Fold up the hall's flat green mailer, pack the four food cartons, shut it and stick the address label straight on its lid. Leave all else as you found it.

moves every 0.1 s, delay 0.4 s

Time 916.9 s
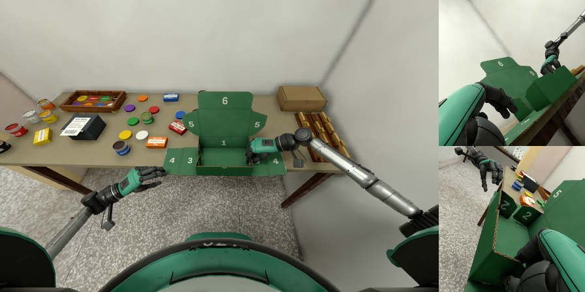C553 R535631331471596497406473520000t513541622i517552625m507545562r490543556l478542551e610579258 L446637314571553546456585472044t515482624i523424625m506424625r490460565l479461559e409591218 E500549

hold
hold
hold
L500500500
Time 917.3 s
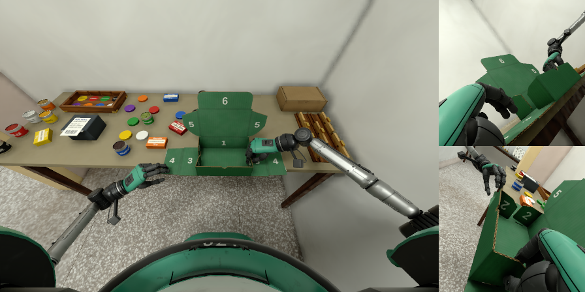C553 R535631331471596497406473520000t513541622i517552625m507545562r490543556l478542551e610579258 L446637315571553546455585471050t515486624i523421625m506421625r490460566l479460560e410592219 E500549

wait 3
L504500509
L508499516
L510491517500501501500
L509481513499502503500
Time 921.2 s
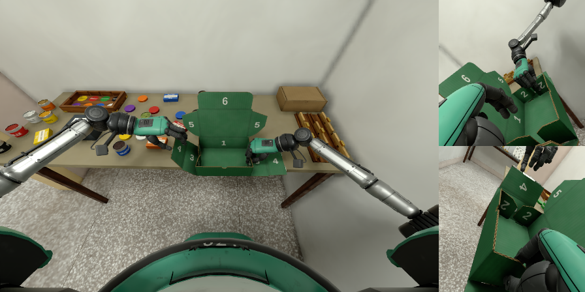C553 R535631331471596497406473520000t513541622i517552625m507545562r490543556l478542551e610579258 L457603328544590506411544488050t515485625i523421625m506421625r490460566l479460560e388566248 E500549

hold
hold
L500522502500501501500
L501541503500503500500e512515508
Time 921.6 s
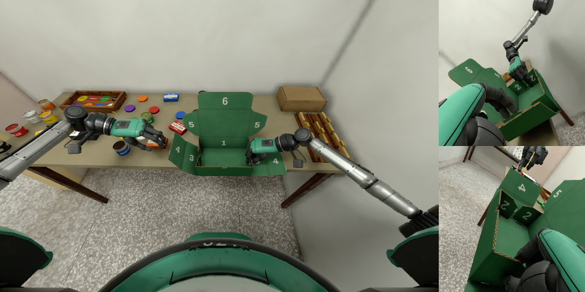C553 R535631331472596497406473520000t513541622i517552625m507545562r490543556l478542551e611579258 L444606329546589504411546494050t515485625i523421625m506421625r490460566l479460560e388566248 E500549

L509538502
L517522502500501500500
L525507501
L531496501502500500500
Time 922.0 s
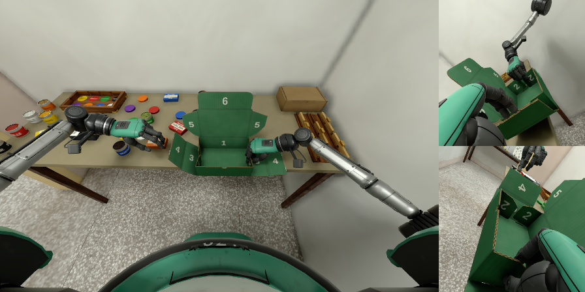C553 R535631331471596497406473520000t513541622i517552625m507545562r490543556l478542551e610579258 L444612329545589503411545495050t515485625i523421625m506421625r490460566l479460560e391569250 E500549

L534492500504498499500
L534492499506496498500
L532492500509495498500
L531494501510495498500e499502491
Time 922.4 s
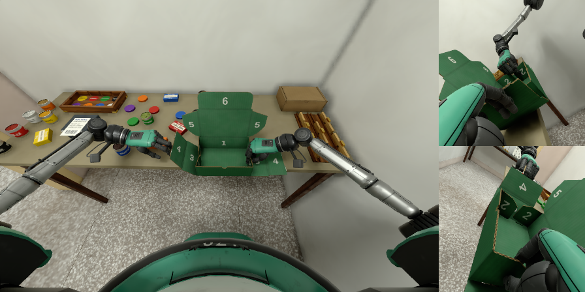C553 R535631331471596497406473520000t513541622i517552625m507545562r490543556l478542551e610579258 L452619329546589502411546497050t515485625i523421625m506421625r490460566l479460560e394573252 E500549

L529498502510495499500
L527503504509496500500m500499500
L525507506507497501500
L524509507507497502500i501499500
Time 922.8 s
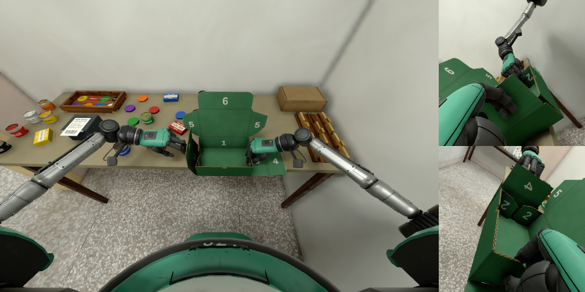C553 R535631331471596497406473520000t513541622i517552625m507545562r490543556l478542551e610579258 L466616330547587514412548497050t515485625i523421625m506421625r490460566l479460560e394575249 E500549

L522510506507497504500
L519512505506498507500i501496500
L516513504505498509500
L513513503505498511500i500497500
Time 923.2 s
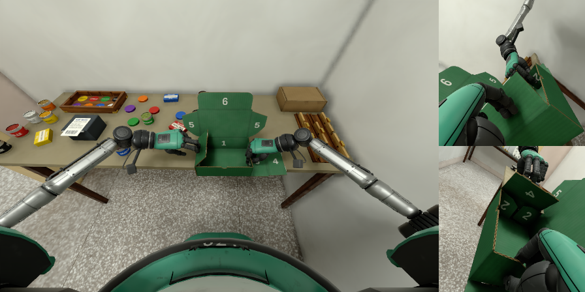C553 R535632331472596497406473520000t513541622i517552625m507545562r490543556l478542551e610579258 L479618332545585528412547498049t515485625i523423625m506420625r490460566l479460560e397578249 E500549

L509513502505499514500
L506514501505499517500i500500501
L505515501505499518500i500501501
L505514501505499518500i500502500
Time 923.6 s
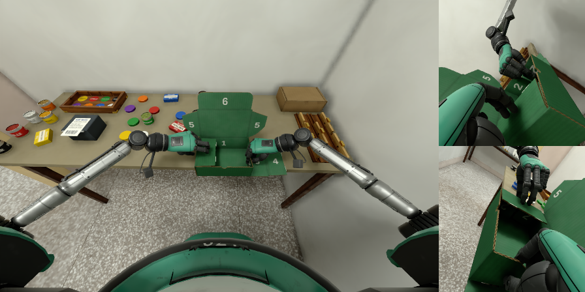C553 R535632331471596497406473520000t513541622i517552625m507545562r490543556l478542551e610579258 L485622334535587536408538499051t515485625i524420625m506420625r490460566l479460560e399579252 E500549

L504514501505499518500t500498500i501500500
L504513501505499517500t500493499i500502500m500503500r500500499l500500499
L503509502503499511500t501491499r500500497l500500498
Lt501491499i500504500m500503500l500500497
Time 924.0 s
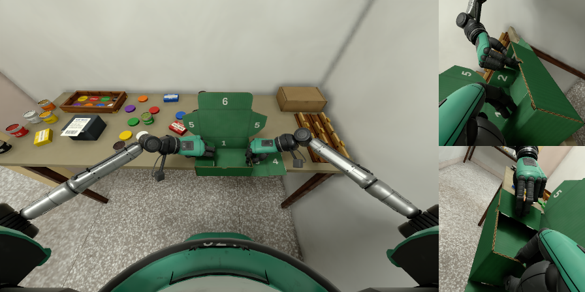C553 R535632331471596496406473520000t513541622i517552625m507545562r490543556l478542551e610579258 L486628334514590542401515500052t515486625i524418626m506420625r490460566l479460560e401579256 E500549

Lt502490499m500503499r500500497
Lm500502499r500500497l501499498
L501501501t502493500i499503500m500500499l501499498
Lt501495500i499502500m500498501r500500497l500499498
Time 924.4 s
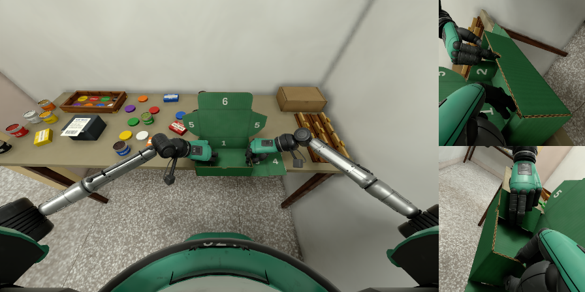C553 R535632331471596496406473520000t513541622i517552625m507545562r490543556l478542551e610579258 L487632334495588547400495498050t514486624i524418626m506423625r490460564l479460558e404581258 E500549

Lt502492499i499503499m500500501r499499498
L500501502500500501500t502484498i500507499m500504499
L499501502500500502500t502483497m500506498r500499500
L499500501500500502500t502481497i500509499m500507498
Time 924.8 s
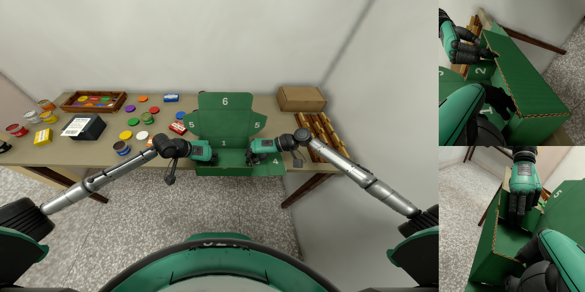C553 R535632331471596496406473520000t513541622i517552625m507545562r490543556l478542551e610579258 L487632334495588547400495498050t514486624i523418626m506423625r491460560l479459555e404581258 E500549

L500500501500500502500t502481497i499509499m500506499
L500500501500500502500t502481496i499509499m500506499l501501500
L501500501500501502500t502480496i499508499m500506499
L501500501500501502500t502479495i500508499m500506499
